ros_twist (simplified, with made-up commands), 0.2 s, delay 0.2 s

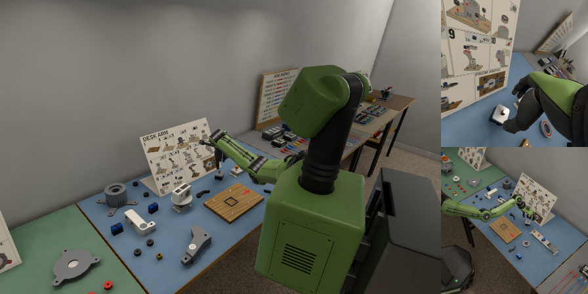R 532 -631 101, -2 -1 -100, 17 -99 1, 62, tips 15 8 124, 24 85 125, 6 85 125, -10 40 66. Base. Camera 48 474 826, 36 -81 -46, -90 -43 6

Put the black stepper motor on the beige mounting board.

twist: {linear: {x: -0.001, y: 0.001, z: -0.117}, angular: {x: 0.02, y: -0.02, z: 0.08}}
gripper: {position: 0.062}
thumb: {thumb_x: 0.000, thumb_y: 0.000, thumb_z: 0.000}
index: {index_x: 0.000, index_y: 0.000, index_z: 0.000}
middle: {middle_x: 0.000, middle_y: 0.000, middle_z: 0.000}
ring: {ring_x: 0.000, ring_y: 0.000, ring_z: 0.000}
cmd_vel: {linear: {x: 0.000, y: 0.000}, angular: {z: 0.00}}
